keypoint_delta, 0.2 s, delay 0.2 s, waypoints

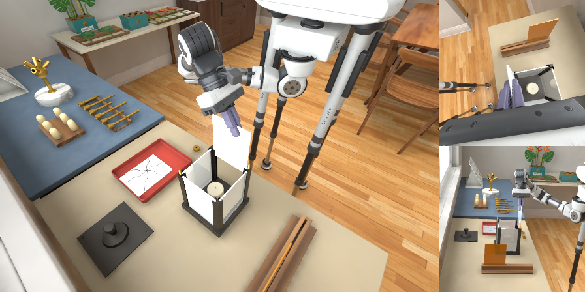R 43 360 409, 41 85 -34, -63 0 -77, 4. Base. Camera 662, 0 71 70, 100 1 0

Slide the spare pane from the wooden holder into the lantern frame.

R501585501496501495502501503 B500500500
